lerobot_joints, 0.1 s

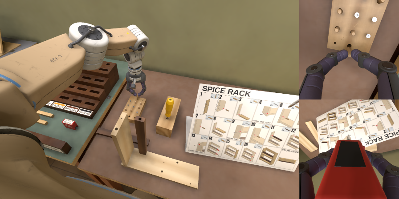R joints 142 7 -112 75 -84 39 69, 448 -147 444, 25 1 -97, 10 99 3, 34, tips 0 -26 145, 0 25 146. L joints 87 21 -115 36 -71 18 48, 508 371 72, 0 1 -100, -49 87 1, 3, tips 0 11 146, 0 -9 146. Torso joints 530. Base. Camera 89 42 618, 57 35 -74, 52 -86 0
{"right_j1.pos": 141.7, "right_j2.pos": 7.0, "right_j3.pos": -111.8, "right_j4.pos": 75.0, "right_j5.pos": -84.2, "right_j6.pos": 39.0, "right_j7.pos": 69.1, "right_grip.pos": 27, "right_thumb_x.pos": 0.0, "right_thumb_y.pos": -26.2, "right_thumb_z.pos": 144.5, "right_index_x.pos": 0.0, "right_index_y.pos": 24.8, "right_index_z.pos": 145.6, "left_j1.pos": 86.6, "left_j2.pos": 21.1, "left_j3.pos": -114.6, "left_j4.pos": 35.5, "left_j5.pos": -70.6, "left_j6.pos": 17.8, "left_j7.pos": 48.0, "left_grip.pos": 2, "left_thumb_x.pos": 0.0, "left_thumb_y.pos": 10.8, "left_thumb_z.pos": 145.5, "left_index_x.pos": 0.0, "left_index_y.pos": -8.8, "left_index_z.pos": 146.5, "t1.pos": 529.9, "forward.pos": 0.0, "left.pos": 0.0, "turn_left.pos": 0.0}

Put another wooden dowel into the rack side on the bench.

{"right_j1.pos": 142.1, "right_j2.pos": 6.6, "right_j3.pos": -112.0, "right_j4.pos": 74.3, "right_j5.pos": -84.5, "right_j6.pos": 39.5, "right_j7.pos": 68.5, "right_grip.pos": 15, "right_thumb_x.pos": 0.0, "right_thumb_y.pos": 13.3, "right_thumb_z.pos": 124.4, "right_index_x.pos": 0.0, "right_index_y.pos": -27.1, "right_index_z.pos": 110.7, "left_j1.pos": 90.5, "left_j2.pos": 24.4, "left_j3.pos": -112.3, "left_j4.pos": 44.2, "left_j5.pos": -73.6, "left_j6.pos": 15.1, "left_j7.pos": 51.7, "left_grip.pos": 0, "left_thumb_x.pos": 0.0, "left_thumb_y.pos": 4.9, "left_thumb_z.pos": 142.6, "left_index_x.pos": 0.0, "left_index_y.pos": 1.2, "left_index_z.pos": 142.6, "t1.pos": 528.0, "forward.pos": 0.2, "left.pos": 0.1, "turn_left.pos": 0.0}
